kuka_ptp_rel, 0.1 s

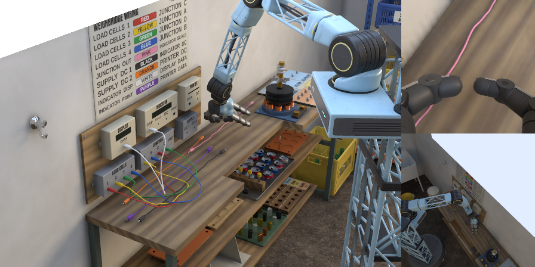R joints 57 74 8 89 70 -31 50, 460 -671 876, -7 -55 -83, -100 2 6, 13, tips 0 -19 158, 30 122 159, 0 17 160, -30 122 159. Torso joints 799. Base. Camera 536 1766 2041, 1 -89 -45, -100 -1 1

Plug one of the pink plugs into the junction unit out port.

PTP_REL {A1 -0.14, A2 1.59, A3 -0.06, A4 -2.69, A5 2.77, A6 0.04, A7 -2.62}
GRIP(13.0)
